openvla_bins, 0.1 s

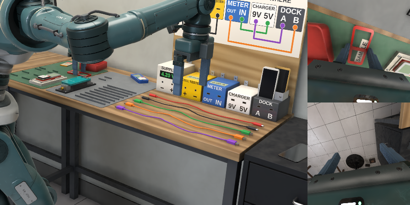R 93 -43 1173, -7 95 32, 59 -22 78, 110. L -343 -144 2155, -7 95 32, -50 25 -83, 47. Base. Camera 594, 6 -94 -32

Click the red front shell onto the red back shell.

128 128 128 128 128 128 255 128 122 126 128 128 128 86 128 128 128
